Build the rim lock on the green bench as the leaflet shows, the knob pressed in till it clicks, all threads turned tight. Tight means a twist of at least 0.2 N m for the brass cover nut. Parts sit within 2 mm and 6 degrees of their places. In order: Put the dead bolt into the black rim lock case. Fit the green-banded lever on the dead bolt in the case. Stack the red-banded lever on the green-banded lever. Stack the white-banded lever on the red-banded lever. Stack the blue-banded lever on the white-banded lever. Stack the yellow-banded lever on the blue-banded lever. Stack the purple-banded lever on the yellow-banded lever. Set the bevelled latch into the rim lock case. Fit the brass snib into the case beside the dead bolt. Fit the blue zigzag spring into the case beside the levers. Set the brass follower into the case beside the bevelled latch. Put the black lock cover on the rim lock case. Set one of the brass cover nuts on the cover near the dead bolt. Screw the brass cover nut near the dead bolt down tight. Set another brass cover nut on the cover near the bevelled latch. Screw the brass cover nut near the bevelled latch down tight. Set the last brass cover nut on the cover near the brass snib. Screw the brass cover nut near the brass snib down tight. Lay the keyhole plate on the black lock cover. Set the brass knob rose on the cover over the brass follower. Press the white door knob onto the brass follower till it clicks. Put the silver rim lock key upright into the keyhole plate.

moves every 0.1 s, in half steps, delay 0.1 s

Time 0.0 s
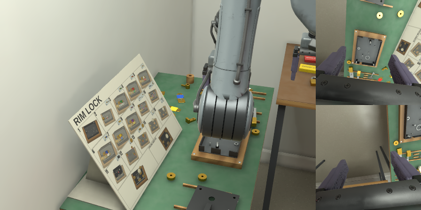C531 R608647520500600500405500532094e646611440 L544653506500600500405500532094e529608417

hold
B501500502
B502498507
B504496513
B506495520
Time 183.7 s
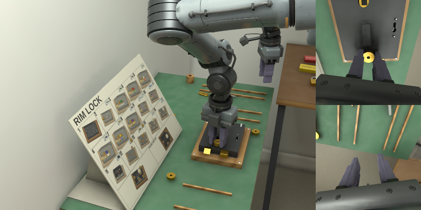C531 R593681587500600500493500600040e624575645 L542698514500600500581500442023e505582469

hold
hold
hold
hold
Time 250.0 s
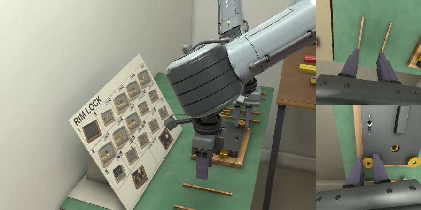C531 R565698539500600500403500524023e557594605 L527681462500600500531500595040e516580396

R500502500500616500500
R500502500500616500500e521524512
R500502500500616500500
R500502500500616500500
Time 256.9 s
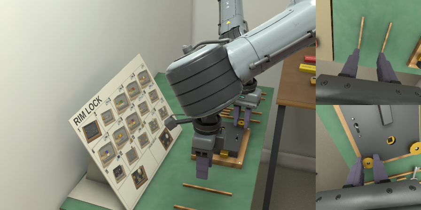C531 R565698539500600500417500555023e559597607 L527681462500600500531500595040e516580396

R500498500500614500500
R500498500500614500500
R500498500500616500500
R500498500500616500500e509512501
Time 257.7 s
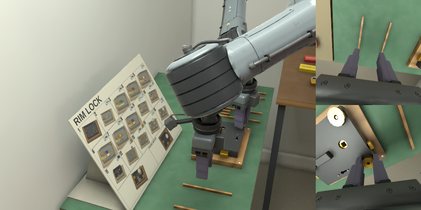C531 R565698539500600500571500570023e566605609 L527681462500600500531500595040e516580396

R500498500500616500500e497498499
R499498498500616500500e497498499
R499498498500616500500e495494497
R499498498500616500500e497498499
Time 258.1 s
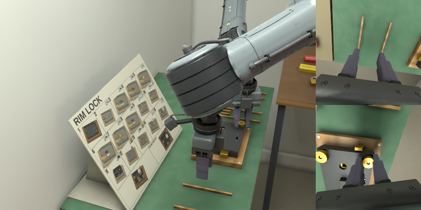C531 R565698539500600500599500489023e566605609 L527681462500600500531500595040e516580396

R499498498500612500500e498500501
R499498498500600500500e496496499
R499498498500580500510
R500498500500544500509
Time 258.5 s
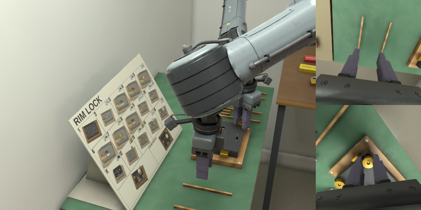C531 R565698539500600500558500418023e565604609 L527681462500600500531500595040e516580396

R500498500500514500500
hold
hold
R500498500500500500500
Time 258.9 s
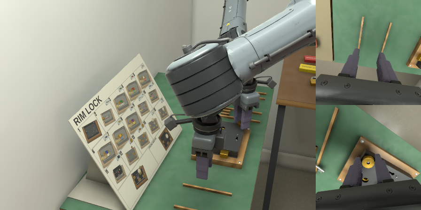C531 R565698539500600500541500409033e566605609 L527681462500600500531500595040e516580396

R500500500500496500500
R500500500500470500500
R500498500500440500500e484482495
R500498500500414500500
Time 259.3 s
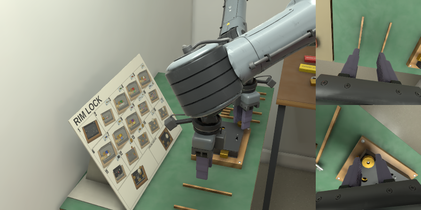C531 R565698539500600500549500413032e566604609 L527681462500600500531500595040e516580396

R500500500500398500500
R500500500500392500500
R500500500500390500500e475472489
R500500500500390500500
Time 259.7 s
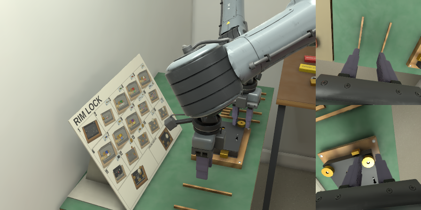C531 R565698539500600500595500469032e562600608 L527681462500600500531500595040e516580396

R500498500500390500500
R500498500500390500500e478472484
R500500500500392500500
R500500500500392500500
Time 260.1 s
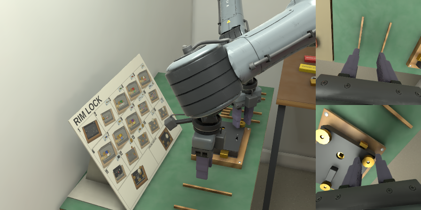C531 R565697539500600500586500551032e556593605 L527681462500600500531500595040e516580396

R500500500500390500500
R500500500500390500500e491488492
R500500500500392500500e503502501
R500500500500390500500e503502501
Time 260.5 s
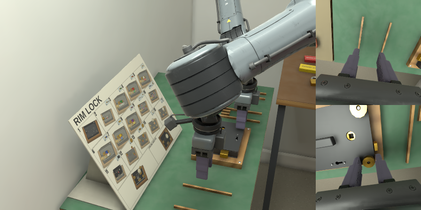C531 R565697539500600500519500598032e553589602 L527681462500600500531500595040e516580396

R500500500500390500500e500500500
R500500500500392500500e497496497
R500500500500394500500e500500500
R500500500500406500500e503504503
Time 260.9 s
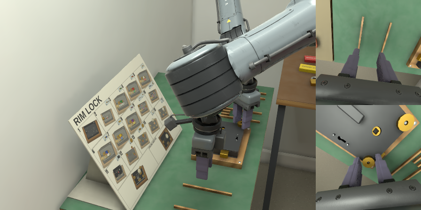C531 R565698539500600500440500580032e553589602 L527681462500600500531500595040e516580396

R500500500500426500468
R500500500500458500500
hold
hold
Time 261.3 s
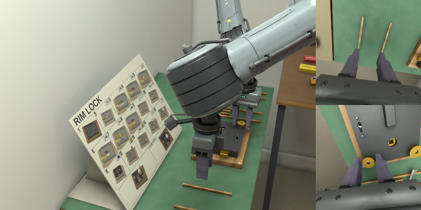C531 R565698539500600500407500537032e552588601 L527681462500600500531500595040e516580396

R500500500500500500500
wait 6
R500502500
hold
hold
R500502500500536500500
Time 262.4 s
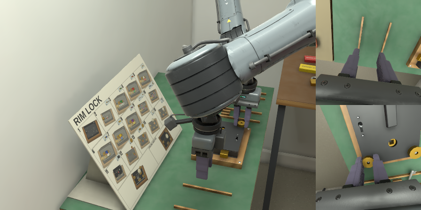C531 R565698539500600500407500536023e552588601 L527681462500600500531500595040e516580396

R500502500500576500500
R500502500500598500500
R500502500500610500500
R500502500500616500500
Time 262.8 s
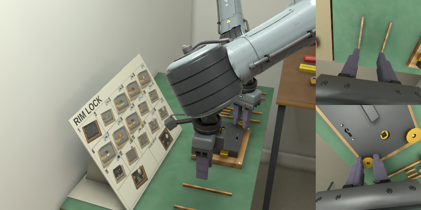C531 R565698539500600500434500575023e556592604 L527681462500600500531500595040e516580396

R500502500500618500500e523528513
R500502500500618500500
R500502500500616500500
R502502499500616500500
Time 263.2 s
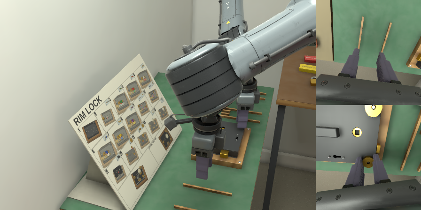C531 R565698539500600500517500599023e561599607 L527681462500600500531500595040e516580396

R502502499500616500500e519524506
R500502500500616500500
R499502498500616500500e504506501
R499502498500616500500e502502499
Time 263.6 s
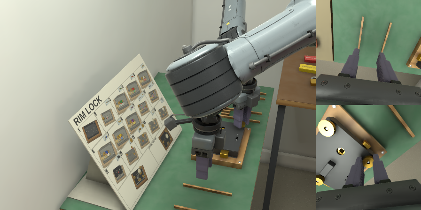C531 R565698539500600500587500548023e566604609 L527681462500600500531500595040e516580396

R499502498500616500500e500502500
R499502498500616500500e500502500
R499502498500614500500e504506501
R499502498500604500500e497498499
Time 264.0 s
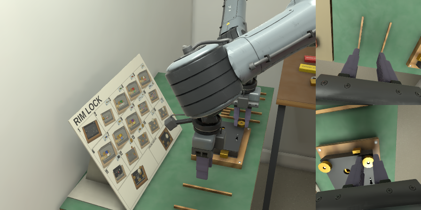C531 R565698539500600500593500462023e566604609 L527681462500600500531500595040e516580396

R499502498500586500500
R500502500500552500500
hold
hold
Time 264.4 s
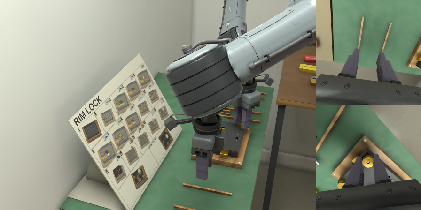C531 R565698539500600500555500417024e566605609 L527681462500600500531500595040e516580396

hold
R500502500500502500510
R500502500500502500508
hold
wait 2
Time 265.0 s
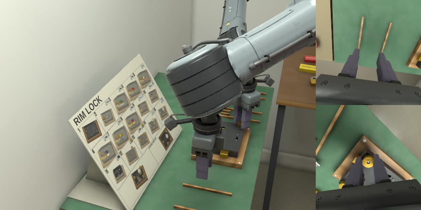C531 R565698539500600500554500416026e566605609 L527681462500600500531500595040e516580396

hold
R499486503e485478501
R498464507e472452503
R489460535500494500528e492446528
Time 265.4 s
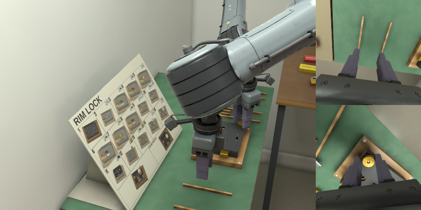C531 R565696540500600500553500415032e565604609 L527681462500600500531500595040e516580396

R475478578500486500500e532450565
R468494607500482500500
R464500615500480500500
R464502613500480500500
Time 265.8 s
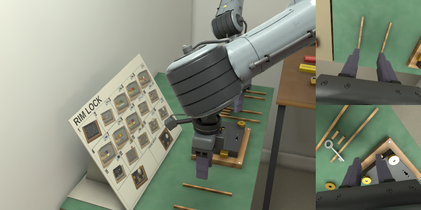C531 R559691558500600500562500421040e570592621 L527681462500600500531500595040e516580396

R464500613500480500500
R464500615500480500500e557460544
R464500613500480500500e547462535
R464500613500480500500
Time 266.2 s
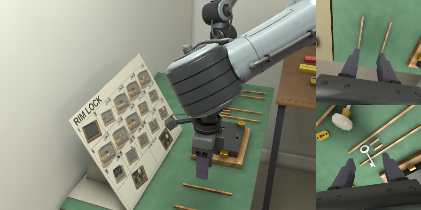C531 R551692583500600500573500432060e585583634 L527681462500600500531500595040e516580396

R466500613500480500500
R467510604500482500500
R470526586501486502500
R481536557503490501500
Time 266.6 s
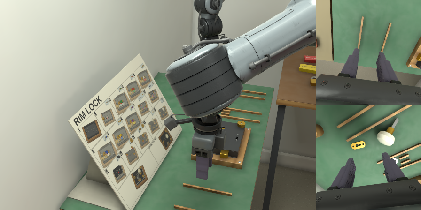C531 R543693607500600499582499443060e593579639 L527681462500600500531500595040e516580396

R493538523
R499530503
R502514499500500500500
hold
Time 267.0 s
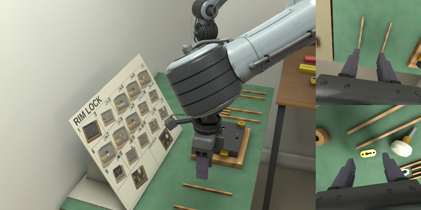C531 R542700612500600500584500445060e592582638 L527681462500600500531500595040e516580396

R500500500
hold
R499508498500500500496e491496497
R498524501e487504494
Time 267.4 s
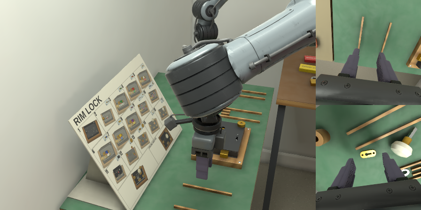C531 R542701612500600500584500445060e592582638 L527681462500600500531500595040e516580396

R498532501e489516491
R502536499
R500532500
R500526500
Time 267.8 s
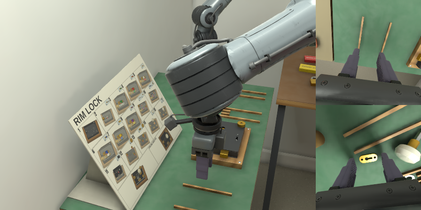C531 R542708612500600500584500445056e589585636 L527681462500600500531500595040e516580396

R500516500
R500508500
hold
R500500500500498500460
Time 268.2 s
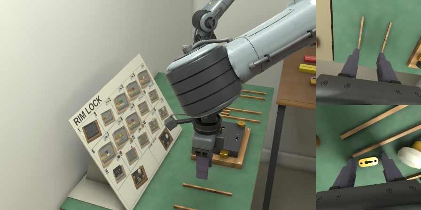C531 R542711612500600500584500445056e588587635 L527681462500600500531500595040e516580396

R500500500500498500460
R499500498500500500460
R499500498500500500460
R500500500500500500460
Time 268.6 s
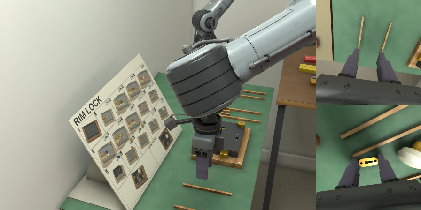C531 R542711612500600500584500446041e588587635 L527681462500600500531500595040e516580396

hold
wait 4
R500474500
R499446498
R501426491500494500500
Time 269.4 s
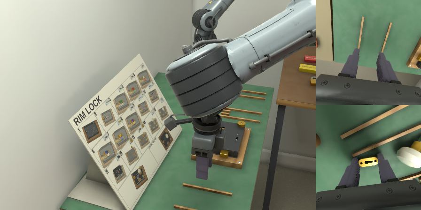C531 R542709612500600500584500446040e589586635 L527681462500600500531500595040e516580396

R506420473500484500500
R513438437500464500500e492468503
R518466403499444498500
R521488386499434498500
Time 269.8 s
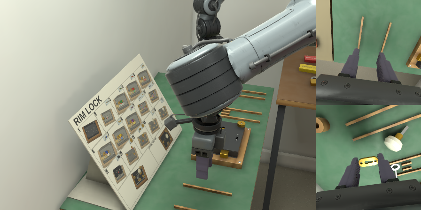C531 R543693605499600500591501459040e591578638 L527681462500600500531500595040e516580396

R522498383500432500500
R524500382500430500500e431512458
R522500381499430498500e424514449
R520500382499432498500e421516440
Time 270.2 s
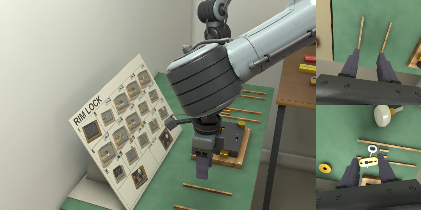C531 R548691579500600500599500510040e579579632 L527681462500600500531500595040e516580396

R522500383498432501500e422514429
R524500382498432501500
R522500383500432500500
R522500383500432500500
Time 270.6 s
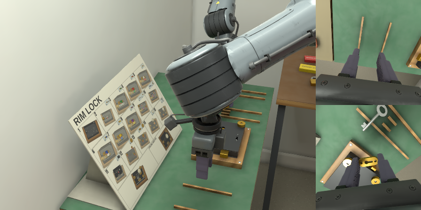C531 R553691553500600500580500560040e561583616 L527681462500600500531500595040e516580396

R523500385500434500500
R520506401500444500500
R515514423500456500500
R508524460500474500500
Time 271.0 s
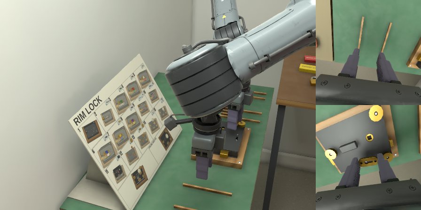C531 R558692528500600500542500591040e548588593 L527681462500600500531500595040e516580396

R503530489e498514482
R500520500
hold
hold
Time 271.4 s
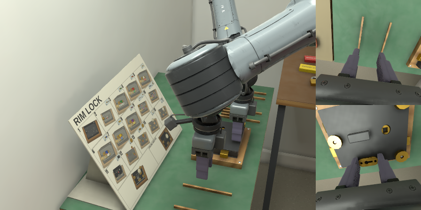C531 R559697523500600500531500595040e547591586 L527681462500600500531500595040e516580396

hold
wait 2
R500502500
R499506503
R501506502
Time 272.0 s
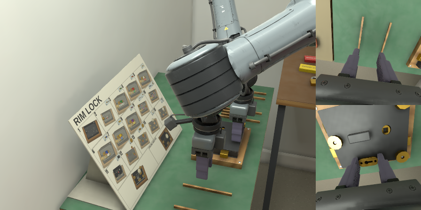C531 R559697523500600500532500595040e547591586 L527681462500600500531500595040e516580396

R500504500
R500504500
R500504500
R500506500
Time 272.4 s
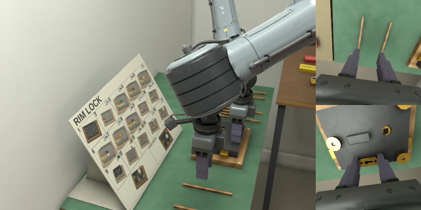C531 R559698523500600500532500595040e547592586 L527681462500600500531500595040e516580396

R502506499
R502504499
R500504500
hold
hold
R500500500
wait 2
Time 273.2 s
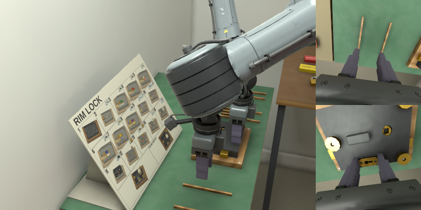C531 R559699523500600500532500595040e547593586 L527681462500600500531500595040e516580396

hold
R500500500500500500510
R500500500500500500506
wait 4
R500492500
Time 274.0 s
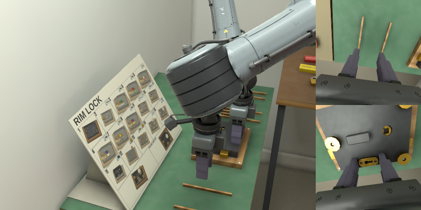C531 R559699523500600500532500595046e547593586 L527681462500600500531500595040e516580396

R500472500
R494460513500514500512
R478466543500548500500
R466478568500578500500
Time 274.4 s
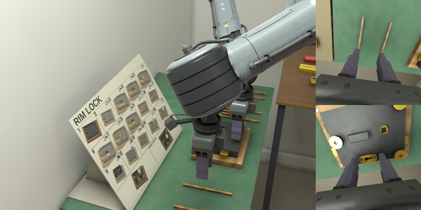C531 R558694524500600500536500593046e547590588 L527681462500600500531500595040e516580396

R460490583499592498500
R457498586499598498500e545492580
R457502586500600500500e547494571
R452502585501598502500e546494563
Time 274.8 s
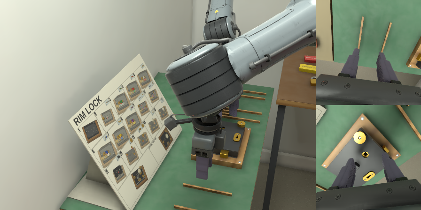C531 R550691541501600500586499550058e555587606 L527681462500600500531500595040e516580396

R442502585502590499500
R427500579500576500500
R414500564500556500500
R406500552500534500500
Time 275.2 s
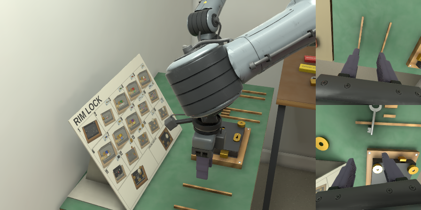C531 R537691560500600500599500484058e564586618 L527681462500600500531500595040e516580396

R399498538501514502500e475492477
R403504530e468494466
R419522523e468504460
R444534516500500500500
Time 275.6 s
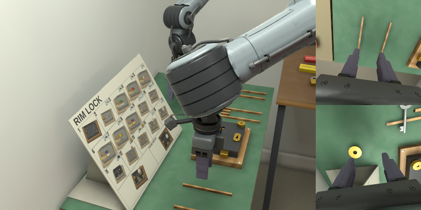C531 R515692569500600500595500468058e560585614 L527681462500600500531500595040e516580396

R473536507
R494530502
R502516499
hold
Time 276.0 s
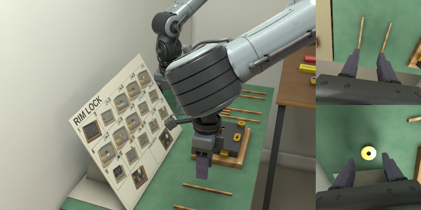C531 R507699571501600500595499468058e557589608 L527681462500600500531500595040e516580396

hold
hold
R500516500500500500495
R500532500
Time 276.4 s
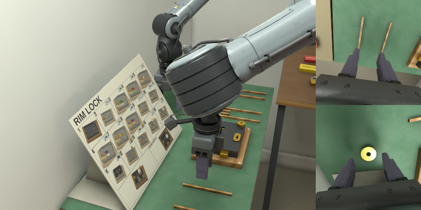C531 R507699571500600500595500468058e557589608 L527681462500600500531500595040e516580396

R501536497500498500500
R501532497
R500528500
R500524500
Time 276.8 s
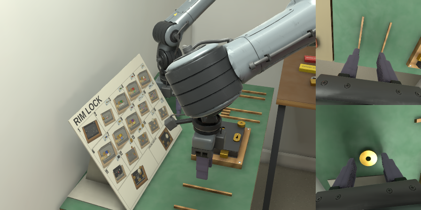C531 R508707571500600500595500469053e556593605 L527681462500600500531500595040e516580396

R500512500
hold
hold
R500500500500500500460
R500500500500500500460
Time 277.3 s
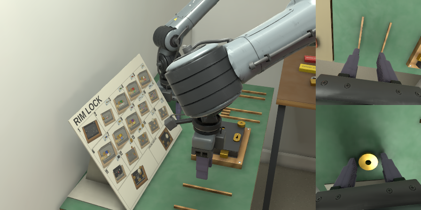C531 R508710571500600500595500469053e556595603 L527681462500600500531500595040e516580396

R500500500500500500460
hold
R500500500500500500460
R500500500500500500461
hold
